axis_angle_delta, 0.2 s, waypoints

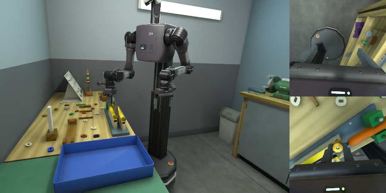R 405 -96 883, 0 0 -100, -86 -51 0, 26. L 222 241 911, 0 0 -100, 93 -36 0, 110. Base. Camera 1120 819 1252, -75 -62 -26, -65 76 5

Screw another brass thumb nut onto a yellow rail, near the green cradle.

right position: 0.0 -0.1 0.1; rotation: 0.00 0.00 -1.00 24.5; gripper: 0.0
left position: 0.0 0.0 0.0
base: 0.0 0.0 0.0
